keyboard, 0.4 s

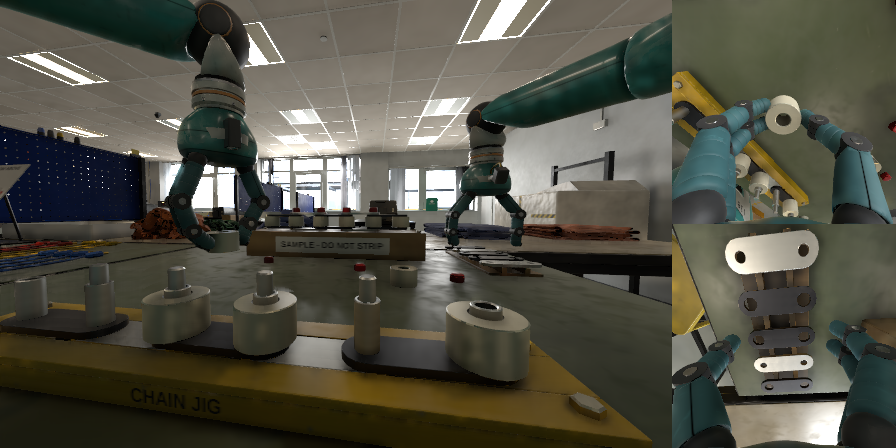R 300 51 481, 0 100 0, -98 0 18, 99, tips 0 -59 146, 12 57 147, -12 57 147. L -142 27 299, 0 100 2, 70 -1 72, 29, tips 0 24 145, 12 -22 147, -12 -22 146. Base. Camera 102, 0 5 100, 100 0 0

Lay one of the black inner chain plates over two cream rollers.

R> d8 f10 w7 q2 L> a58 r8 s83 q5 x15
